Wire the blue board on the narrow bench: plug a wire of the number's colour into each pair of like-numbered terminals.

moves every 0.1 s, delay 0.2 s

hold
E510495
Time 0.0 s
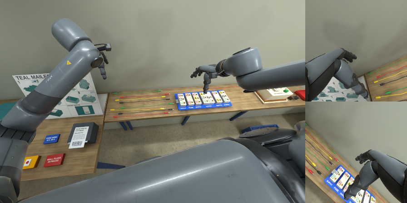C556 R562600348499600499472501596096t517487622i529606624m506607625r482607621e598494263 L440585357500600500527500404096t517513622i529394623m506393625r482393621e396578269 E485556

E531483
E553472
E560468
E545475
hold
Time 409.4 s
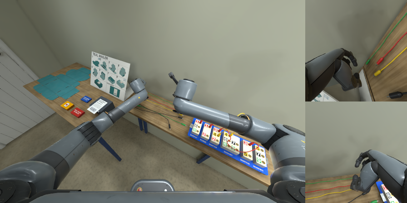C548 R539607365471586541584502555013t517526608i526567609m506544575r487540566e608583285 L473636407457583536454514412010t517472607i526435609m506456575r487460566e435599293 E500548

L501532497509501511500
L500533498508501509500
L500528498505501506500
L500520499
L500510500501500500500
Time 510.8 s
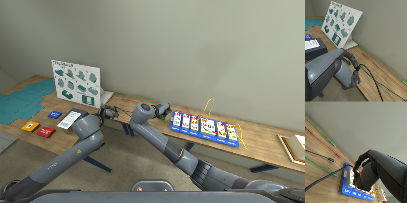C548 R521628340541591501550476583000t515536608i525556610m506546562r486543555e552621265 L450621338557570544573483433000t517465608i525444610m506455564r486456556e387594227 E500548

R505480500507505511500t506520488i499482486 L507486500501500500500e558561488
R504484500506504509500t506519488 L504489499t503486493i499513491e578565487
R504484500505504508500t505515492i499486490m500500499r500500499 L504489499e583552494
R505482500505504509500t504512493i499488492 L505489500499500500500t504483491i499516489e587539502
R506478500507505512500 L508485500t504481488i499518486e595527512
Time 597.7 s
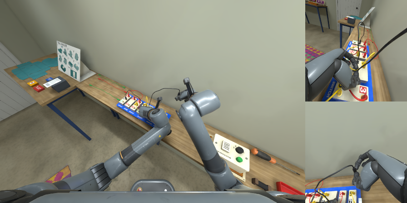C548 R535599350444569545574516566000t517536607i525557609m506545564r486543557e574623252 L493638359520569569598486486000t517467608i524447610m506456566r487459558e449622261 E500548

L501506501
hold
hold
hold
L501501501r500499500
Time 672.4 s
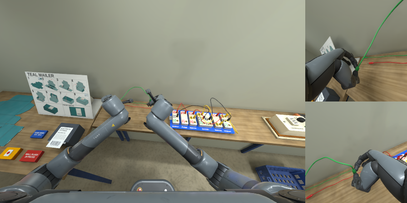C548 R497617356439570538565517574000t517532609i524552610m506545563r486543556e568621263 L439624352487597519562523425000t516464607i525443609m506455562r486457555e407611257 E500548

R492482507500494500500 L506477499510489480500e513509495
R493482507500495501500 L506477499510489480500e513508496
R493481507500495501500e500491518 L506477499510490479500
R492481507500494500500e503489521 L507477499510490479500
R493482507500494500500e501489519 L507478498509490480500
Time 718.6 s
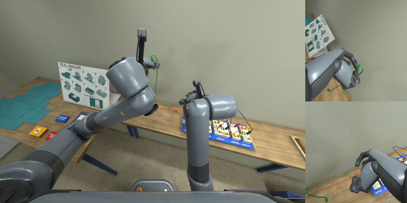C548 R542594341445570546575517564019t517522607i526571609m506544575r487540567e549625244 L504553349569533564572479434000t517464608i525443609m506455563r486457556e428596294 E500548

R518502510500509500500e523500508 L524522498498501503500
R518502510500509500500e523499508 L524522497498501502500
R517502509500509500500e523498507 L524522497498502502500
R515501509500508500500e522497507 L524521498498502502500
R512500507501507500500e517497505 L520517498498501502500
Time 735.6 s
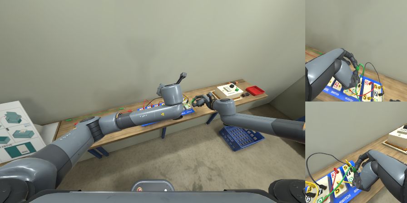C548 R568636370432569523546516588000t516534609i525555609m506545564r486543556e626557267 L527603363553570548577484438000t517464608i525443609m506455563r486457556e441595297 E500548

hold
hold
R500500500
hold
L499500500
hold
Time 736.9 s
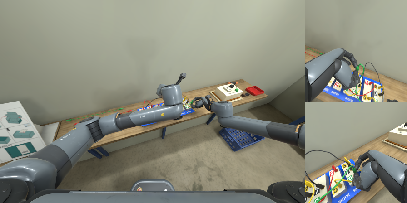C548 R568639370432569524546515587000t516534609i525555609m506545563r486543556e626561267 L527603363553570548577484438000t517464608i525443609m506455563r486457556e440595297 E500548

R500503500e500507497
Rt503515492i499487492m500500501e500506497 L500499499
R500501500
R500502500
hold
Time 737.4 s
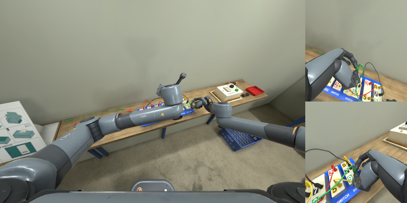C548 R568641370432569524546516587000t516534609i525555609m506545563r486543556e625564266 L527603363553570548577484438000t517464608i525443609m506455563r486457556e440595297 E500548

R500502500
hold
R500502499
hold
R500500500t505517491i499485490
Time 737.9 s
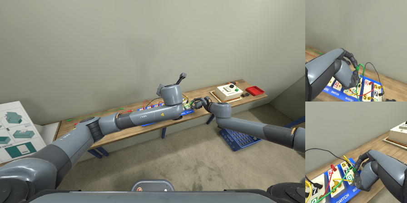C548 R568642370432569524546515587000t515535608i525555610m506545564r486543556e625565266 L527603363553570548577484438000t517464608i525443609m506455563r486457556e440595297 E500548

Rt505519490i499483489
hold
hold
Rt505519489i499483488
hold
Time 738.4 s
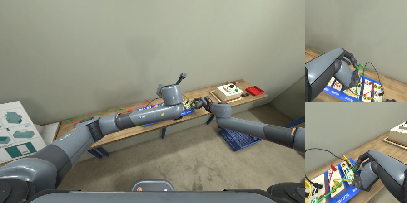C548 R568641370432569524546515587000t515535609i525555610m506545564r486543556e625565266 L527603363553570548577484438000t517464608i525443609m506455563r486457556e440595297 E500548

R499500500t505517490i499484489m500500499
R498498500499500496500t504515492i499486491
R497496501497500492500
R496496502497500493500
R495498502t505517491i499485490
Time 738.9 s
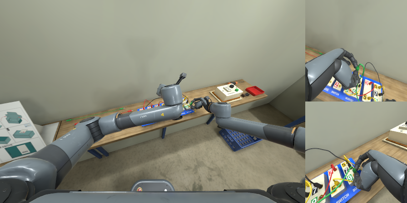C548 R568641370433571523546515587000t515535609i525555610m506545563r486543556e625563267 L527603363553570548577484438000t517464608i525443609m506455563r486457556e440595297 E500548

R497501501t505515492i499486491
R499502500
R500502500
hold
R499501500
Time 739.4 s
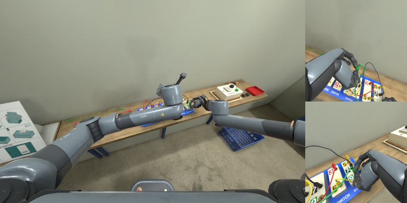C548 R567641371438576521547514587000t515535609i525555610m506545563r486543556e624560270 L527603363553570548577484438000t517464608i525443609m506455563r486457556e440595297 E500548

R500502500
hold
hold
R500500500
hold
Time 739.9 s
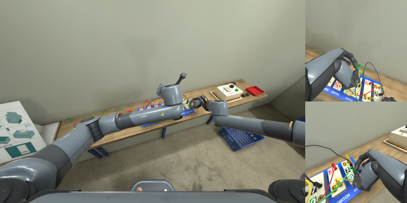C548 R567642371438575521547514587000t515535609i525555610m506545563r486543556e624561270 L527603363553570548577484438000t517464608i525443609m506455563r486457556e441595297 E500548

hold
R500501500
R501502500
R501503499
R501503499t505517491i499485490m500500501
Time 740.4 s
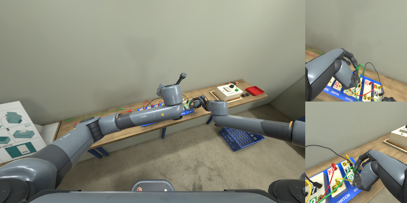C548 R566642371438575521547514587000t515535609i525555610m506545563r486543556e624561270 L527603363553570548577484438000t517464608i525443609m506455563r486457556e440595297 E500548

R501504500t505519489i499483488
R501505500500500500500t506522487i499481485
R501506499t506524485i498479483
R501506499t506526483i498477481
R500506500t507528481i498475479
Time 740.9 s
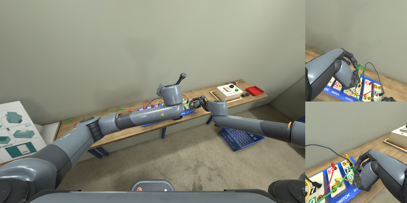C548 R567643371438575522547514587000t515535609i525555610m506545564r486543556e624562271 L527603363554570548577484438000t517464608i525443609m506455563r486457556e441595298 E500548

Rt508528481
R500504500
Rt510529480i498475479
hold
hold
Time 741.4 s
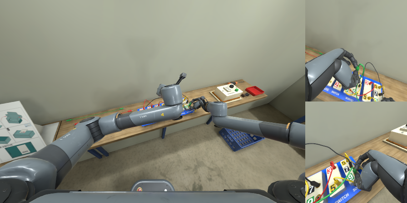C548 R567644371438575522547514587000t512535609i525554610m506545564r486543556e624563271 L527603363553570548577484438000t517464608i525443609m506455563r486457556e441595298 E500548

hold
R500502500t509528481i498477481r500500501
R500500500t507517490i499487490m500499504r500499504
R499499500t505503496i500501497m500500506r500500507
R499497500t505496498i501508499m500498508r500498508
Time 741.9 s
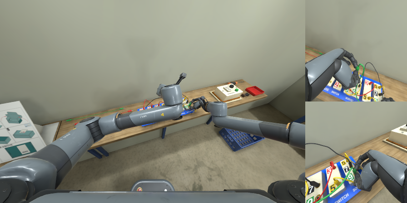C548 R567644371438575522547514587000t512535609i525554610m506545564r486543556e624563271 L527603363553570548577484438000t517464608i525443609m506455563r486457556e441595298 E500548

R499487500501500502500i501509500m500499507r500498507
R500479500502500504500t503495500i501508501m500500505
R498485499502500505500t501498500i500502500
R497495499502499505500
R498499500501499504500t499500500
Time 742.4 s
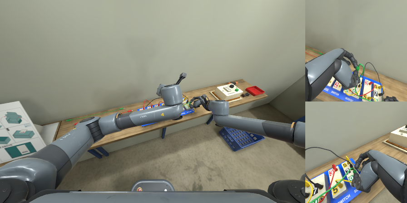C548 R567639371436573523547514587005t518531607i525562609m506543574r487540567e625560269 L527603363553570548577484438000t517464608i525443609m506455563r486457556e440595297 E500548

R499500500500500502500i500499500
hold
Rt500503500i500498500
Rt500505500i500496500
Ri500496500
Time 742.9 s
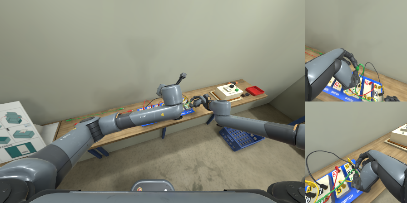C548 R566638371432569523546516588006t517530607i525562608m506544575r487540567e625562267 L527603363553570548577484438000t517464608i525443609m506455563r486457556e440595297 E500548

R500501500t500503500i500496500
Rt500502500i500496500
R500500500t500503500i500496500
Rt500503500i500495500
Rt500501499i500498499r500500499
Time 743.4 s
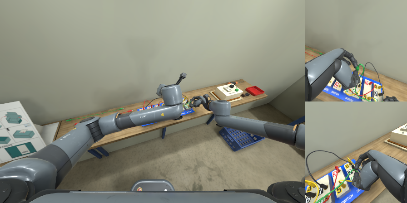C548 R566638371432569523546516588000t517536607i525556609m506544575r487540567e625562267 L527603363553570548577484438000t517464608i525443609m506455563r486457556e440595297 E500548

Rt501505496i500495496m500500498r500500497
Rt502510494i499492493m500500497
Rm500500497r500500497
Rt502511496i499491495m500500497r500500497
R500501500t501504499i500496499m500500497r500500497
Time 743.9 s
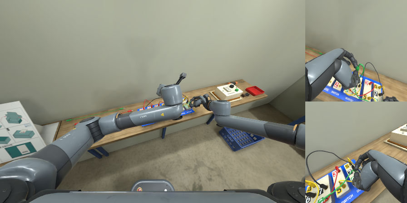C548 R566638371432569523546516588000t517536607i525555608m506544573r487540565e625562267 L527603363553570548577484438000t517464608i525443609m506455563r486457556e440595297 E500548

R500502500t501501500i500499501m500500497r500500497
R500504500t500501500r500501498
R499506500r500501500
R499508500m500500501
R499510500
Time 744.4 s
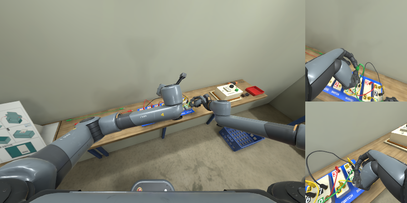C548 R566638371432569523546515588000t518539606i524552607m506544568r487540560e625562267 L527603363553570548577484438000t517464608i525443609m506455563r486457556e441595298 E500548

R499511500
Li499512492
hold
R496506501
R495505502
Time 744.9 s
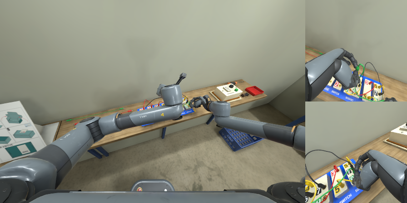C548 R566639371432569524546515588000t517537607i524550605m506544569r487541561e625564268 L527603363553570548577484438000t517464608i525443609m506455563r486457556e440596298 E500548

L498500501
hold
Rt501503499i500500502r500500501
R494501501t501501499i500502502m500500501r500500502
R493500501t501497500i501507503m500500504r500500504
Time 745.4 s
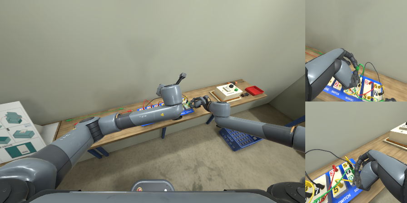C548 R567640371432569524546515587000t517538607i524550605m506544569r487541561e625564267 L527603363553570548577484438000t517464608i525443609m506455563r486457556e440596298 E500548

R494499502t501494501i501511504m500500505r500499505
R494498502t500493501i501512504m500500504
R494496501t500495501i501512505 L500500501
R497493501i500504501 L500500500
R500494500i500500501
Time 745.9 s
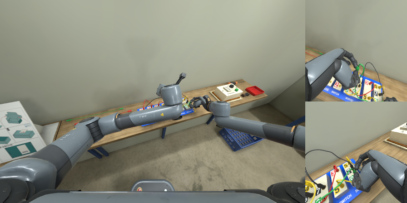C548 R566640371432569523546516588002t517533607i525559608m506544574r487540566e625564267 L527603363553570548577484438000t517464608i525443609m506455563r486457556e440596298 E500548

R501497499i500498500 L502500499
R501500499
Rt500503500i500497499
Rt500505500i500494499
L499500500
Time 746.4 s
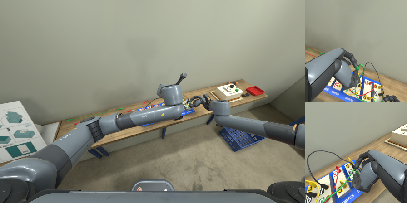C548 R565638371432569523546516588006t517530607i525562609m506544575r487540567e625562267 L527603363553570548577484438000t517464608i525443609m506455563r486457556e441595298 E500548

R499500500t500503500i500495500
Rt500502500i500496500 L499500500
Rt500503500i500496500 L499500500
Rt500500499i500499500
Rt501503498i500496498m500500499r500500499
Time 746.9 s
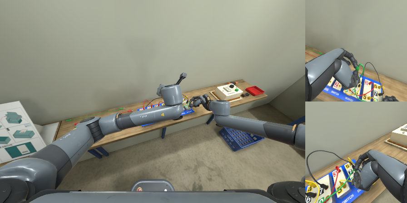C548 R565638371432569523546516588000t517535608i525555609m506544575r487540567e625562267 L527603363553570548577484438000t517464608i525443609m506455563r486457556e441596297 E500548

Rt501507496i499493495m500500497r500500497
Rt501509495i499492494
Rt502510495i499491494m500500497r500500497
Rt502510496i499492496m500500497r500500497
R500501501m500500497r500500497
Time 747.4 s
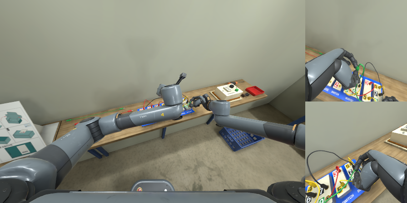C548 R565638371432569523546516588000t516536607i524552607m506544572r487540564e625562267 L527603363553570548577484438000t517464608i525443609m506455563r486457556e441596297 E500548

R500502501t503510496m500500497r500500497
R500503500i500493496m500500497r500500497
R500505500m500500497
R500507500t502510495m500500497r500501498
R500509501m500500497
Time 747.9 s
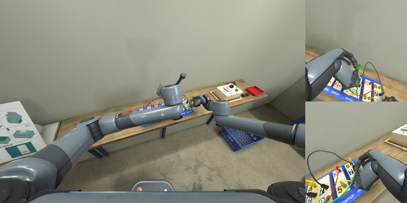C548 R565638371432569523546516588000t517538607i524550607m506544568r487540560e625562268 L527603363553570548577484438000t517464608i525443609m506455563r486457556e441596298 E500548

R501510501m500501498r500501499
R501510500
Ri500494498r500501499
hold
R502509500
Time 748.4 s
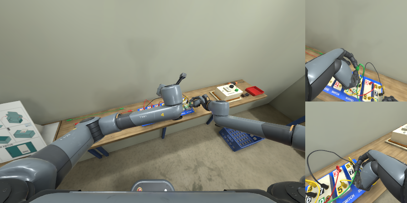C548 R565639372432569524546515588000t516538607i524548605m506545564r487541558e625564268 L527603363554570548577484438000t517464608i525443609m506455563r486457556e441596298 E500548

hold
R502511499
R501513499
R500515499
R500516499
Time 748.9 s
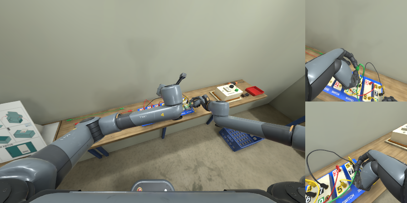C548 R565640372432569524546515588000t516537607i524547605m506545564r487542557e625564268 L527603363554570548577484438000t517464608i525443609m506455563r486457556e441596298 E500548

hold
R500516499
hold
hold
R501508499r500501499e500498501
R501501499t503508497i500500501m500500502r500500501
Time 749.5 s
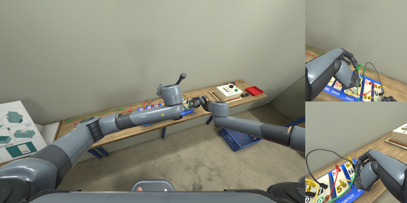C548 R565640372432569524546514588000t516537607i524547604m506545564r487542557e625566269 L527603363554570548577484438000t517464608i525443609m506455563r486457556e441596298 E500548

R500499500t502500499i501508503m500499507r500499505
R501499500t501493500i501515504r500499507
R506498497t501492500i501514503m500500506r500500507
R513493494m500500506r500499505
R517481493i500503500r500499504
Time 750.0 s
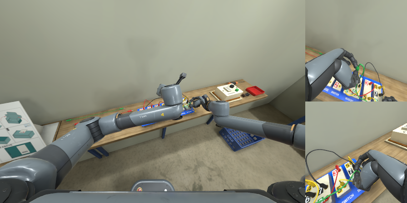C548 R565639371432570523546516588000t517536607i525555608m506544569r487541561e625563268 L527603363553570548577484438000t517464608i525443609m506455563r486457556e440595297 E500548

R519470493r500499502
R517459494
R513451495500500500500
R508447494500503500500
R502449490500507500500
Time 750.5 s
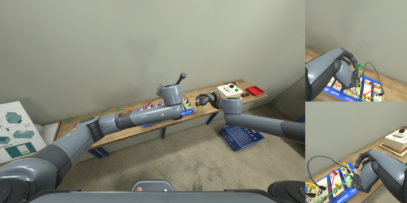C548 R573628368432569523546516588008t517529607i525563609m506544575r487540567e627551262 L527603363553570548577484438000t517464608i525443609m506455563r486457556e440596297 E500548

R492461484500512500500
R484473481500515500500
R483485485500514500500
R486493491500510500500
R492498496500505500500
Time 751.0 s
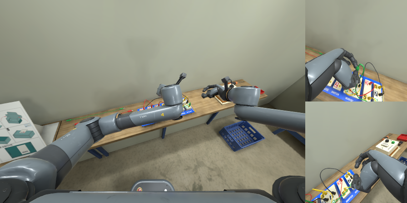C548 R573605362437570534559515579008t517529607i525563609m506544575r487540567e628535252 L527603363553570548577484438000t517464608i525443609m506455563r486457556e441596298 E500548

hold
hold
hold
hold
Lt504488494
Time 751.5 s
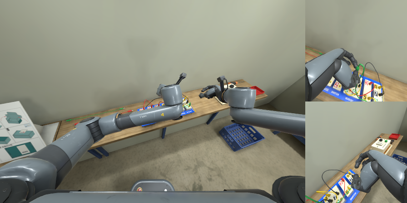C548 R569603359441570540567515573008t517529607i525563609m506544575r487540567e628534251 L527603363553570548577484438000t517464608i525443609m506455563r486457556e440596297 E500548

hold
R499501500
hold
hold
hold
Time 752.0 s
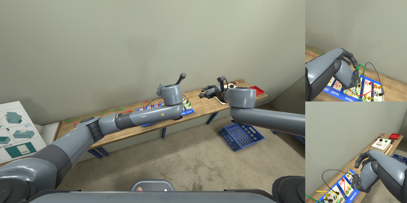C548 R569603359440570540567515573008t517529607i525563609m506544575r487540567e628535252 L527603363553570548577484438000t518464608i525443609m506455563r486457556e441596297 E500548

L499500500
R501500500 L498500500 B500500498
R502500499500501500500 B500500496
R503500498 L498499500500499500500 B500500494
R504500497500501500500 L497499500 B500500492
R505500497 L496500500500499500500 B500500490
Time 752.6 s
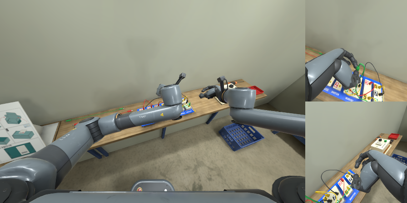C548 R570603359441570540567515572008t517529607i525563609m506544575r487540567e628534252 L526603363553570548577484438000t518464608i525443609m506455563r486457556e440596297 E500548

R505500497500501500500 L493500501500499500500 B500500488
R504500498 L491500502500498500500 B500500486
R504500498500501500500 L489500502500498500500 B500500485
R504500498 L488500501500498500500 B500500484
R503500498 L486500501500497500500 B500500483
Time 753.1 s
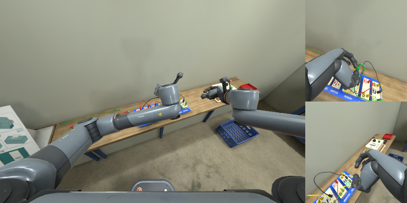C548 R572603358441570541568515571008t517529607i525563609m506544575r487540567e628533250 L523603364552570549578483440000t518464608i525443609m506455563r486457556e438596296 E500548

R502500498500501500500 L484500501500496500500 B500500481
R503500498 L483500502500496500500e489499498 B500500480
R503500498 L483500502500497500500 B500500478
R503499499 L481500501500497500500 B500500478
R502499499 L480500501500496500500 B500500477
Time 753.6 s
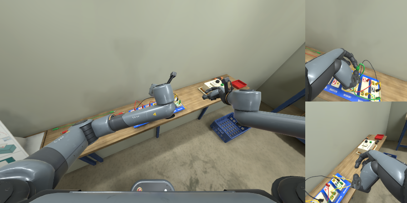C548 R574603357442570542569515570008t517529607i525563609m506544575r487540567e627533249 L515603364549570552582483445000t518464608i525443609m506455563r486457556e434597294 E500548

R501499499500501500500 L478500501500495500500 B500500477
R501500499 L478500501500495500500 B500500476
R501500499 L477500500500495501500e486500496 B500500476
R501500499 L477500499500495501500 B500500475
L477500499500495500500 B500500475
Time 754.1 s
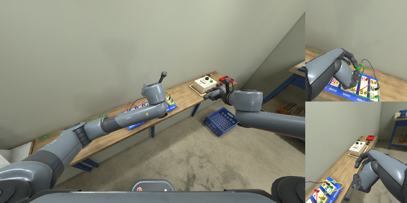C548 R575603357442570543570515570008t517529607i525563609m506544575r487540567e627532249 L503603365545570556586483451000t518464608i525443609m506455563r486457556e427598291 E500548

L477500499500495500500 B500500475
L475500499500495500500 B500500476
L476500498500496500500e485500492 B500500476
R499500500 L476500498500495500500e485499493 B500500477
R499500501 L477500497500495500500 B500500478
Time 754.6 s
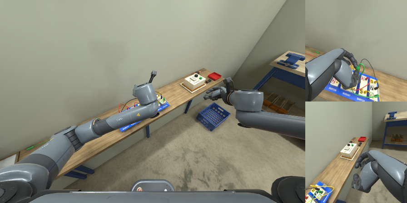C548 R575603356442570543570515570008t517529607i525563609m506544575r487540567e627532248 L490603364540570560590483459000t518464608i525443609m506455563r486457556e420599287 E500548

R498500501 L477500497500495500500 B500500479
R498500501 L478500497500496501500t502487493 B500500479
R498500501500499500500 L480500497500496501500 B500500480
R498500501 L480500497500496500500 B500500482
R497499501 L481500496500496500500e489498492 B500500484
